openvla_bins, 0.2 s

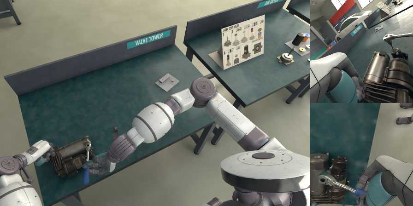R -309 298 998, -95 27 15, 29 65 70, 12, tips 17 41 152, 33 71 154, 9 76 155. L -515 259 1061, 1 41 91, -35 85 -38, 0, tips 30 -55 100, 25 -63 155, 8 -54 93. Base. Camera 1134, 5 -58 -81

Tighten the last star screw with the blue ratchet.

148 123 133 130 98 89 0 128 128 128 128 128 128 128 128 128 128 128 128 128 128 128 0 128 128 128 128 128 128 128 128 128 128 128 128
